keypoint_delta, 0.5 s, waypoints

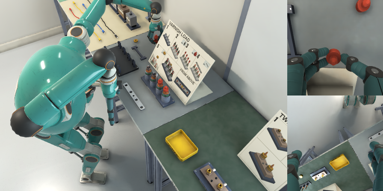R -145 782 614, 0 100 0, 1 0 100, 126, tips 0 -75 146, 12 74 147, -12 74 147. L 42 1067 1376, 1 100 0, 88 -1 47, 20, tips 0 18 145, 12 -20 146, -12 -19 146. Base. Camera 1144, -3 76 65, 100 4 0

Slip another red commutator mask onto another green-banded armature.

R500500500 L460439387485501492513501506t500492497i500506498m500507498 B500500500
